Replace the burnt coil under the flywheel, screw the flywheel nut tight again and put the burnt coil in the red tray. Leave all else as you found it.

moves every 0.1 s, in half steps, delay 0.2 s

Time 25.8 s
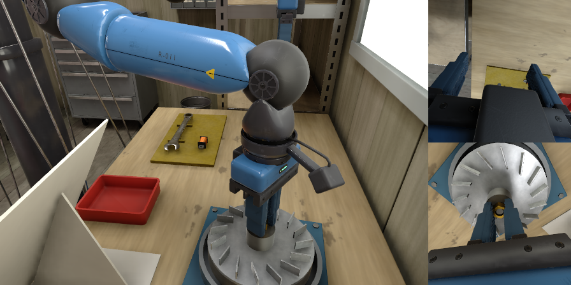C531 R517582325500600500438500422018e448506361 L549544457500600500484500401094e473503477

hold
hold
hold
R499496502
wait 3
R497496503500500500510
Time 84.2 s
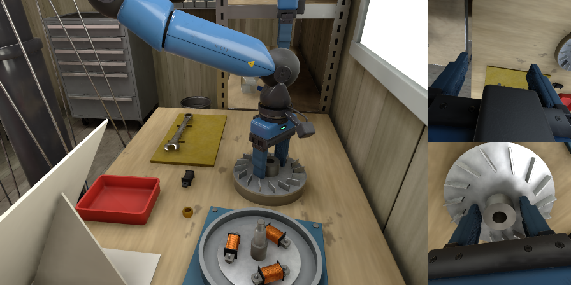C531 R531596381500600500423500436049e459502383 L549544457500600500484500401094e473503477

R500498500500500500490
R500498500500500500490
R500498500500500500490
hold
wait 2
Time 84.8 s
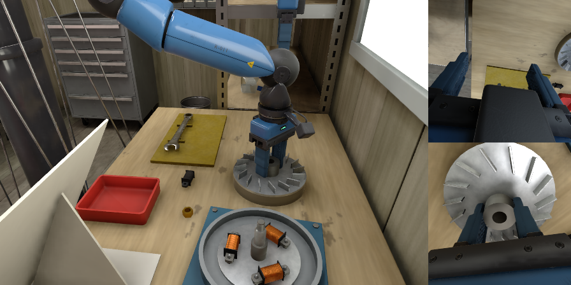C531 R531596381500600500423500436043e459502383 L549544457500600500484500401094e473503477

hold
R500488500
R500478500
R502456499
R503434497
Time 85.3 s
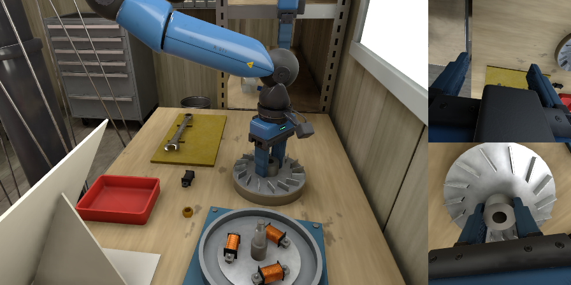C531 R530595381499600500423499436043e458503383 L549544457500600500484500401094e473503477

R498420484
R491404467499502498500
R487414446499506498500
R483434424499506498500
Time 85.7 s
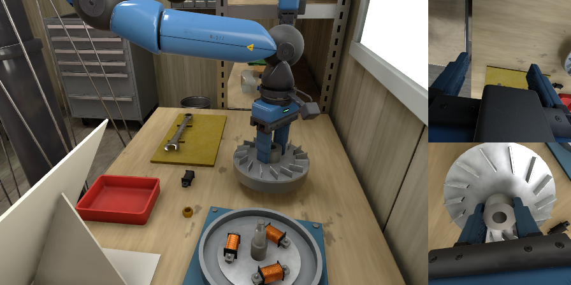C531 R530580377499600500423499436043e451507382 L549544457500600500484500401094e473503477

R477454413500508500500
R480458408500508500500
R478460408500508500500
R476460409499508498500
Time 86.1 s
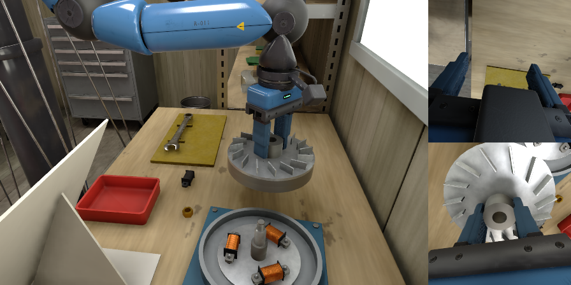C531 R526571359499600500420500441043e447509375 L549544457500600500484500401094e473503477

R477458411498506499500
R477462411498506501500
R477472413500508500500
R480490421499508498500
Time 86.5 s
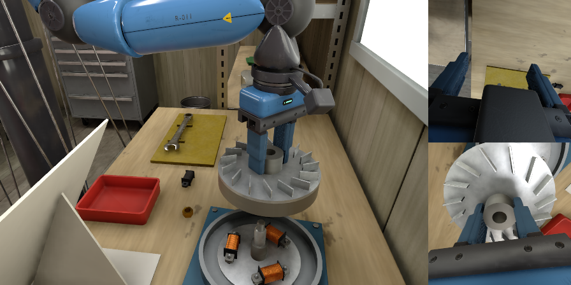C531 R521564339499600500417500445043e446509367 L549544457500600500484500401094e473503477

R486514444
R491534469498502501500
R493530490
R498512499
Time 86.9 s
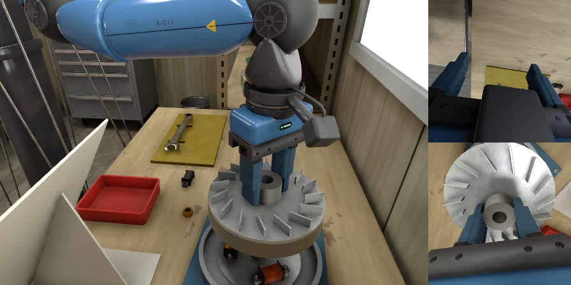C531 R517570325500600500415500448043e446507362 L549544456500600500484500401094e473503477

R499498504
hold
hold
hold
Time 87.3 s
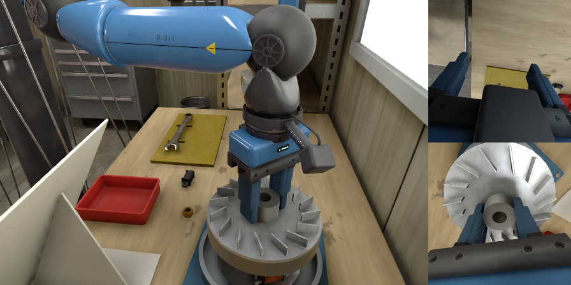C531 R517573325500600500415499448043e446507362 L549544457500600500484500401094e473503477

hold
hold
R499486502
R497484503
hold
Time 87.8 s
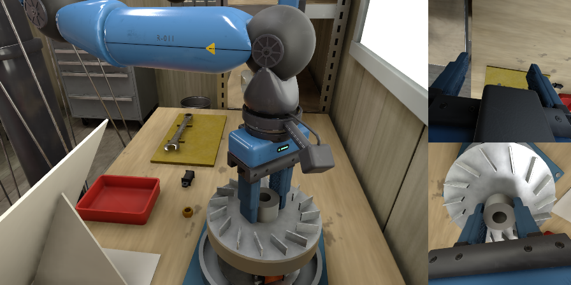C531 R517573325499600500415499448043e446507362 L549544457500600500484500401094e473503477

hold
hold
R499498502
R499506502499502498500
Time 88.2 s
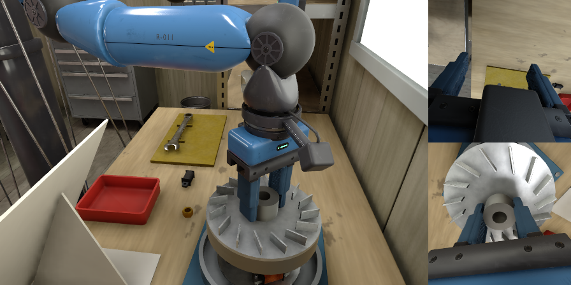C531 R517573325500600500415499448043e446507362 L549544457500600500484500401094e473503477

R497516503
R496522501500500500500
R497524503
R499522502
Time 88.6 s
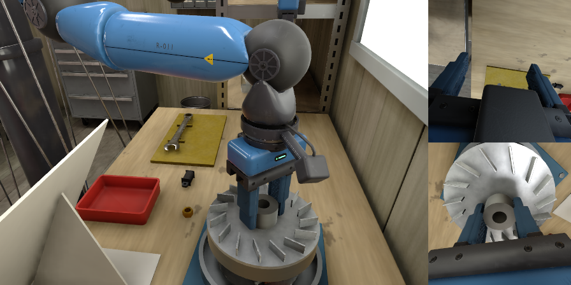C531 R517579325500600500414500449043e446507361 L549544457500600500484500401094e473503477

R499520502
R498520501
R498512501
R499504502
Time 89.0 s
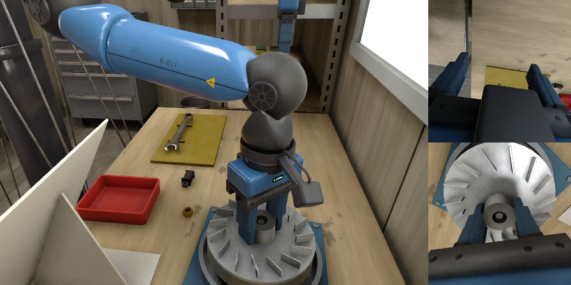C531 R517587325500600500414500448043e448505360 L549544457500600500484500401094e473503477

R499496502
hold
hold
hold
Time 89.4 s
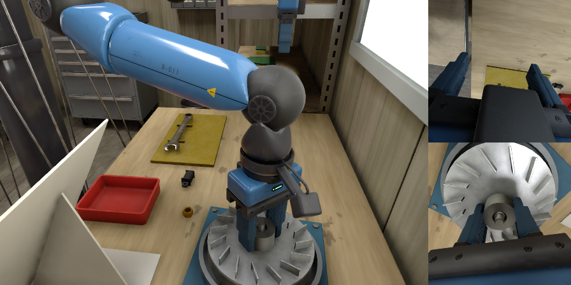C531 R517588325500600500414500449043e449505360 L549544457500600500484500401094e473503477

R498500501500500500518
hold
hold
hold
hold
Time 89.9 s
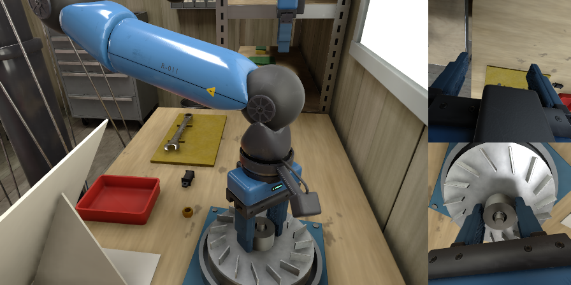C531 R517588325500600500414500448061e449504360 L549544457500600500484500401094e473502477

hold
R499494502
R499480502
R497462503
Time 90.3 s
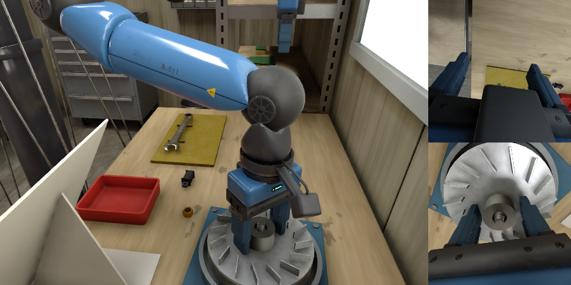C531 R517588325500600500414500449061e449505360 L549544457500600500484500401094e473503477

R493446506
R482454516500498500472
R465478531
R449502548501496502500
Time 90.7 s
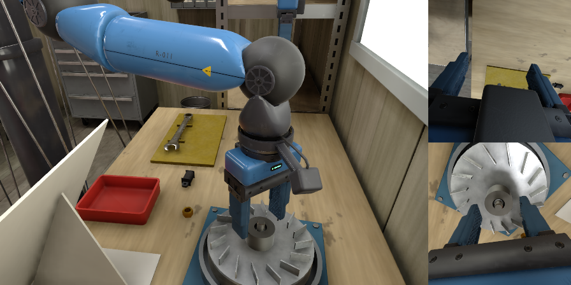C531 R514578328500600500415500448061e444509363 L549544457500600500484500401094e473503477

R436518560501494502500
R427524566500494500500
R425526567500494500500
R429530566502492499500
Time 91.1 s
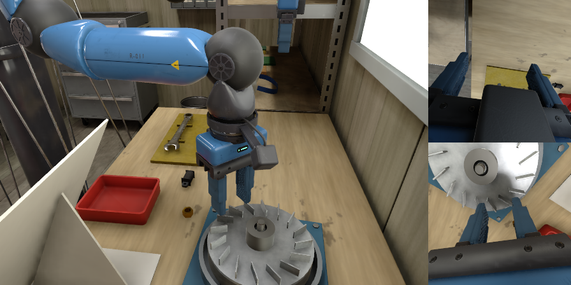C531 R502581339500600499416500445033e429517372 L549544457500600500484500401094e473503477

R434538562502494499500
R446546551501496502500
R462556536501496502500
R477560521
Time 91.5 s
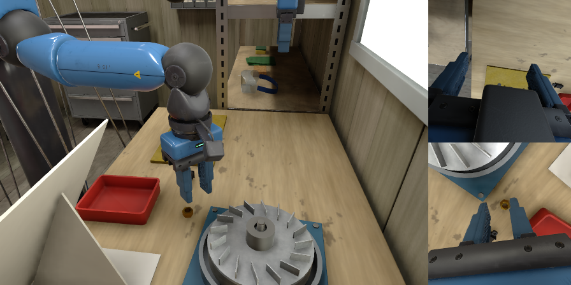C531 R488589352500600500419500441033e414521380 L549544457500600500484500401094e473503477

R488556510
R497544503
R500532500
R500518500
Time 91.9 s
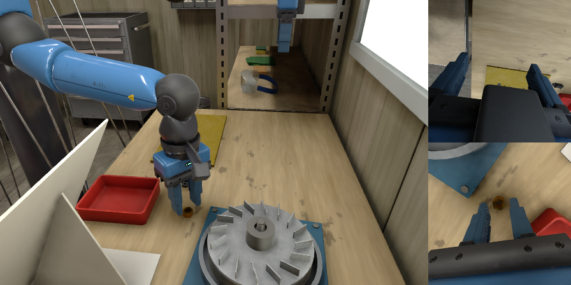C531 R485601355500600500420500440033e412522381 L549544457500600500484500401094e473503477

R498506501
hold
hold
hold
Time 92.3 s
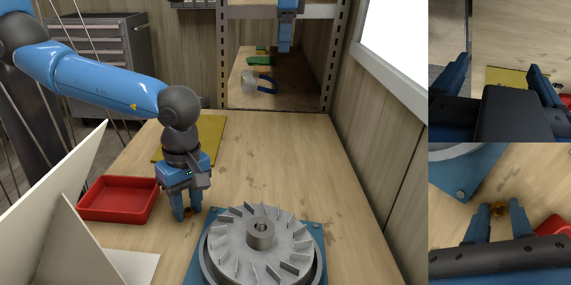C531 R485604355500600500420500440033e413521380 L549544457500600500484500401094e473503477

hold
R500500500
R502502499
hold
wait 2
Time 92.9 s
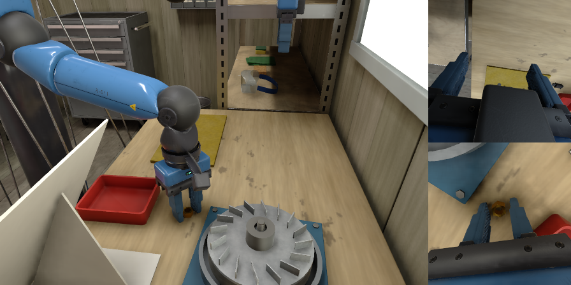C531 R485604355500600500420500440033e413521380 L549544457500600500484500401094e473503477

R499500498500500500468
hold
R500498500
hold
hold
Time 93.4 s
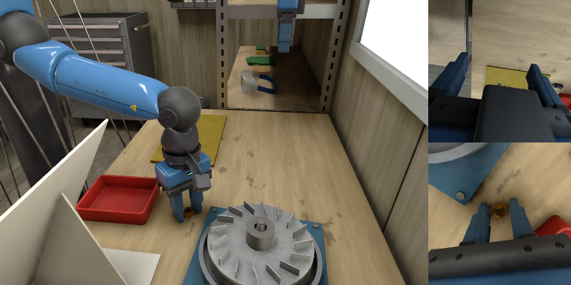C531 R485604355500600500420500440026e413521380 L549544457500600500484500401094e473503477

hold
R500492500
R500478500
R505454495500498500500
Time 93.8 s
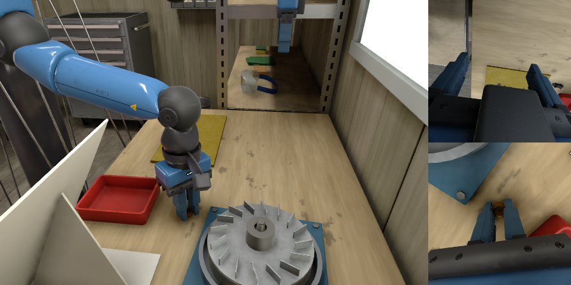C531 R485603355500600500420500440018e413521380 L549544457500600500484500401094e473503477

R513426488500496500500
R530418473500494500500
R549428453500488500500
R564442440501484502500
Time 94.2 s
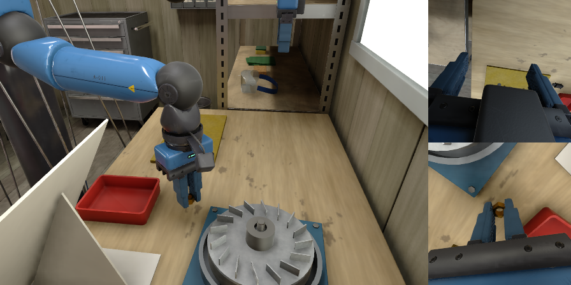C531 R490588351500600500422500437018e414521380 L549544457500600500484500401094e473503477

R572454432501484502500
R574460431500482500500
R574460431499482498500
R567466437498484499500
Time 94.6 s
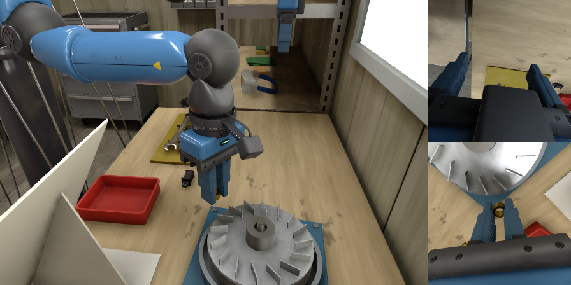C531 R504579338500600501430500429018e431516371 L549544457500600500484500401094e473503477

R556478447498486501500
R539498462500490500500
R521518479
R507522494
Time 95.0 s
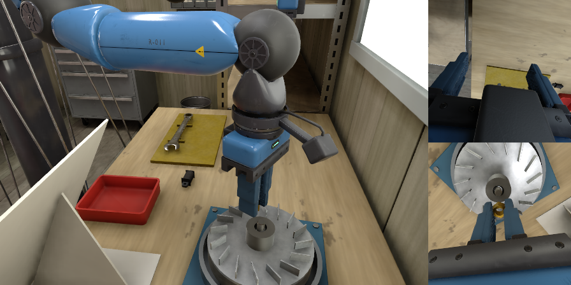C531 R516575326499600500438500422018e446508362 L549544457500600500484500401094e473503477

hold
R500500500
hold
hold
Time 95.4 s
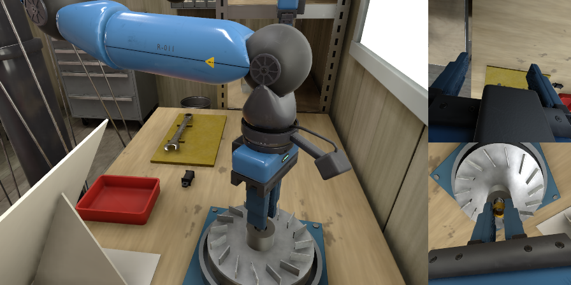C531 R517578325500600500438500421018e447507361 L549544457500600500484500401094e473503477

R500506500
R501512502
R501514502
R498512501
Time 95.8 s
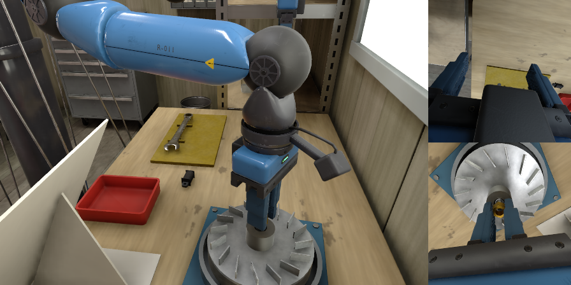C531 R517579325500600500438500422018e447506361 L549544457500600500484500401094e473503477

R498506501
hold
hold
R498504501500542500500
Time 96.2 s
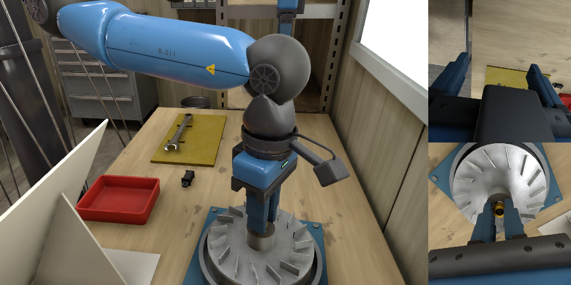C531 R517580325500600500438500422018e448506361 L549544457500600500484500401094e473503477

R498504501500586500500
R498504501500602500500
R498504501500604500500
R498504501500604500500
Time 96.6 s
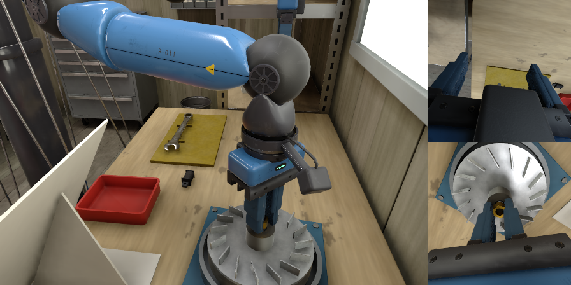C531 R517580325500600500408500462018e447506361 L549544457500600500484500401094e473503477

R498504501500604500500
R500504500500604500500
R500504500500606500500
R500504500500606500500
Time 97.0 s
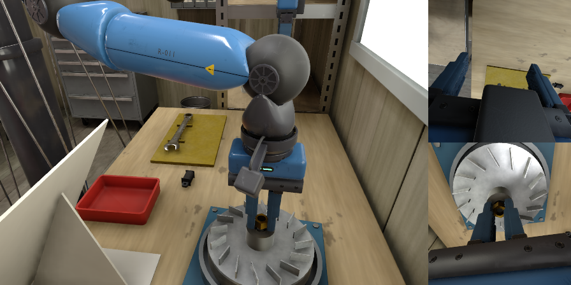C531 R517580325500600500412500547018e448506361 L549544457500600500484500401094e473503477

R500504500500604500500
R500504500500604500500
R500504500500604500500
R500504500500604500500
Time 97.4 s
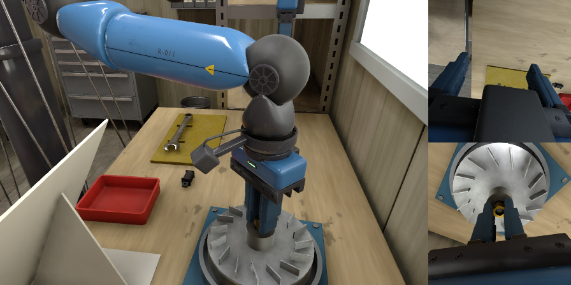C531 R517580325500600500462500593018e448506361 L549544457500600500484500401094e473503477

R500504500500604500500
R500504500500604500500
R500504500500604500500
R500504500500606500500
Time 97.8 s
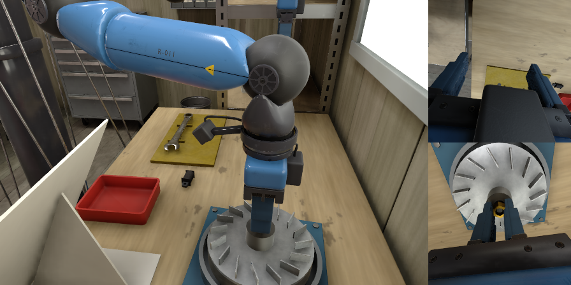C531 R517580325500600500538500592018e448506361 L549544457500600500484500401094e473503477

R500504500500606500500
R500504500500604500500
R500504500500604500500
R500504500500604500500
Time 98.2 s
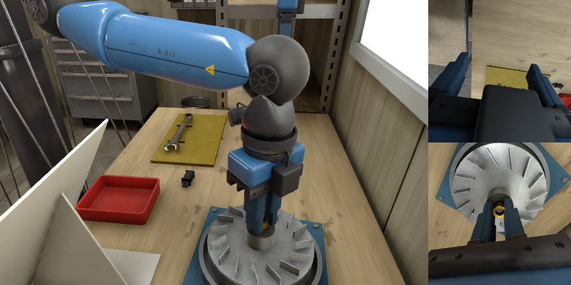C531 R517580325500600500596500529018e448506361 L549544457500600500484500401094e473503477

R500504500500604500500
R500504500500604500500
R500504500500604500500
R500504500500604500500
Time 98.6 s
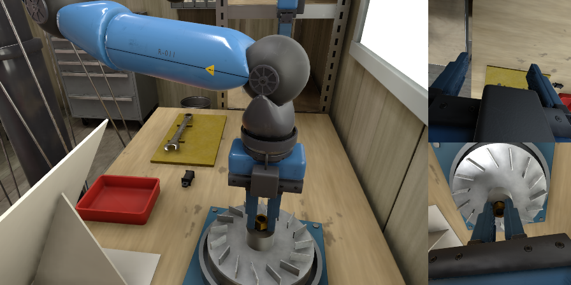C531 R517580325500600500592500461018e448506361 L549544457500600500484500401094e473503477

R500504500500604500500
R500504500500604500500
R498504501500604500500
R498504501500606500500
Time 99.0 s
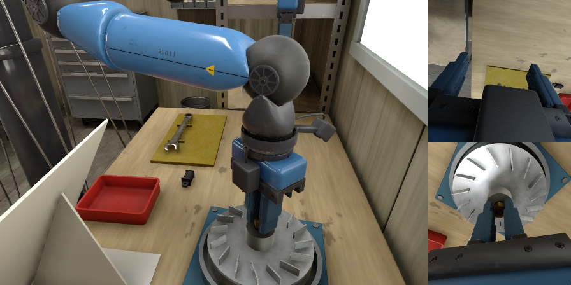C531 R517580325500600500538500408018e448506361 L549544457500600500484500401094e473503477

R498504501500598500500
R498504501500560500500
R498504501500522500500
hold
